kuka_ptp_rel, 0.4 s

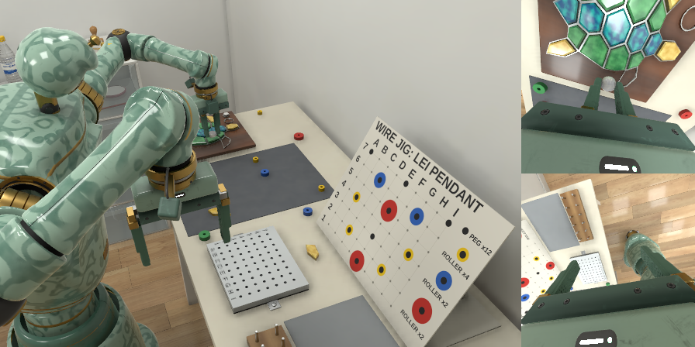R joints 167 68 -116 101 -130 157 -138, 419 -399 314, 0 1 -100, -97 -26 -1, 110. L joints -37 101 51 120 126 -100 1, 439 385 65, 1 -2 -100, 93 37 0, 25. Torso joints 190. Base. Camera 505 -966 812, 4 83 -56, 99 -9 -5

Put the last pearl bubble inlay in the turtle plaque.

R: PTP_REL {A1 0.08, A2 -0.01, A3 -0.02, A4 0.03, A5 -0.02, A6 0.07, A7 -0.03}
L: PTP_REL {A1 -0.43, A2 -1.08, A3 -1.52, A4 -20.56, A5 1.13, A6 -0.14, A7 -21.47}
L: GRIP(16.5)
